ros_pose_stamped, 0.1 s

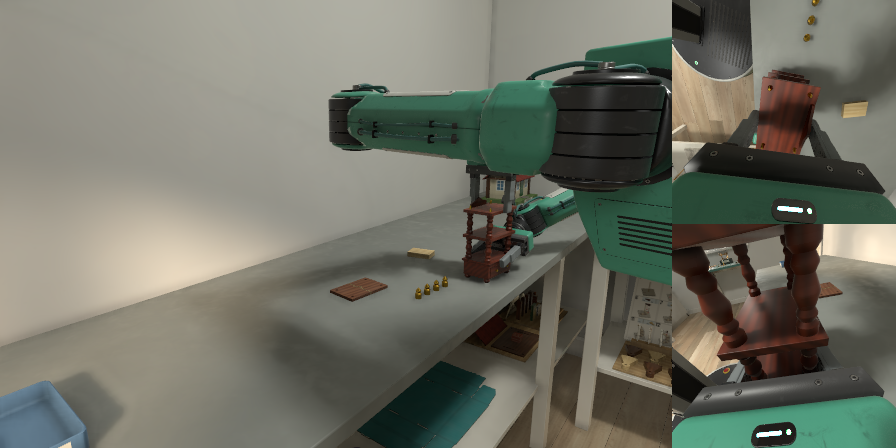R 467 -74 43, -17 95 -27, 98 17 1, 72. L 467 -75 171, 0 0 -100, 99 17 0, 71. Base. Camera -189 743 371, 83 -50 -23, -52 -85 -3
right_pose: {position: {x: 0.4668, y: -0.0735, z: 0.0433}, orientation: {x: -0.510, y: -0.610, z: -0.391, w: 0.463}}
right_gripper: {position: 0.0718}
left_pose: {position: {x: 0.4674, y: -0.0747, z: 0.1709}, orientation: {x: -0.643, y: -0.766, z: -0.001, w: 0.002}}
left_gripper: {position: 0.0708}
base: {forward: 0.0000, left: 0.0000, turn_left: 0.000}

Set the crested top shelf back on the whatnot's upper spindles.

right_pose: {position: {x: 0.4665, y: -0.0737, z: 0.0405}, orientation: {x: -0.509, y: -0.607, z: -0.393, w: 0.467}}
right_gripper: {position: 0.0617}
left_pose: {position: {x: 0.4674, y: -0.0755, z: 0.1700}, orientation: {x: -0.643, y: -0.765, z: -0.001, w: 0.002}}
left_gripper: {position: 0.0858}
base: {forward: 0.0000, left: -0.0001, turn_left: 0.000}
